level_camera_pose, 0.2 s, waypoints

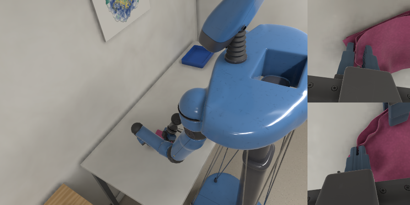R -138 1255 917, -49 83 -26, -34 9 94, 2. L -225 1263 961, 21 96 21, 85 -28 45, 20. Base. Camera 2086, -11 68 73, 99 16 0
R465814479451583474466509594002 L444816490521596521585472545020 B500500500

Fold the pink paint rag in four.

R465814479451583474466509594001 L443816490521596521585472545020
